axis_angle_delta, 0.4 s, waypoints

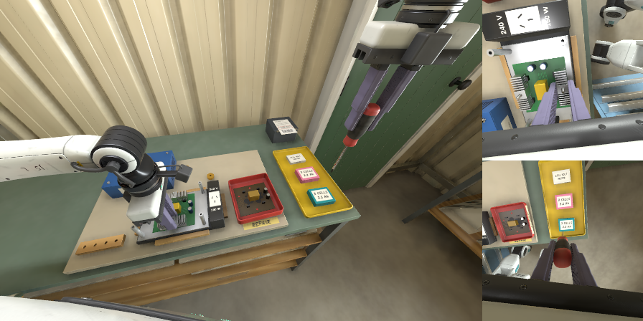R 485 -202 309, 0 0 -100, 8 -100 0, 29. L 318 228 68, 0 0 -100, -94 -33 0, 22. Base. Head 8 45. Camera 150 11 498, 70 10 -71, 14 -99 0

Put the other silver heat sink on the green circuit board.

right position: 0.0 0.0 0.1; gripper: 0.0
left position: -0.1 0.0 -0.2; gripper: 3.4
